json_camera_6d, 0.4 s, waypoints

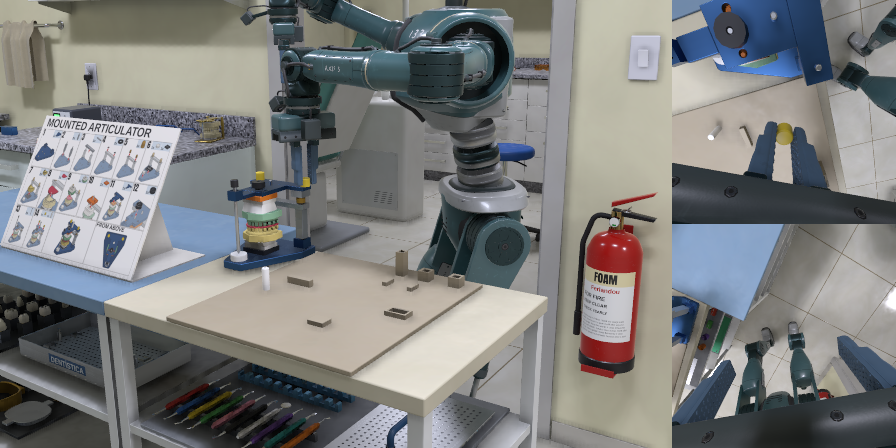R -119 -346 1799, 2 96 27, -8 -26 96, 110. L -58 -87 1444, 2 97 26, 91 -13 40, 17. Base. Camera 1332, -2 -96 -26
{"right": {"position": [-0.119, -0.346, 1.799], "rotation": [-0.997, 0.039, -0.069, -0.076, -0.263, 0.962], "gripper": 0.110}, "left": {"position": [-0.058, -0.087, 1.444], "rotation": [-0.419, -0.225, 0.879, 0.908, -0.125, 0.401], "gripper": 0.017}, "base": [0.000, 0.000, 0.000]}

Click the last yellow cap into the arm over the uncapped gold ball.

{"right": {"position": [-0.119, -0.346, 1.799], "rotation": [-0.997, 0.039, -0.069, -0.076, -0.262, 0.962], "gripper": 0.110}, "left": {"position": [-0.070, -0.110, 1.509], "rotation": [-0.418, -0.237, 0.877, 0.908, -0.128, 0.399], "gripper": 0.000}, "base": [0.000, 0.000, 0.000]}
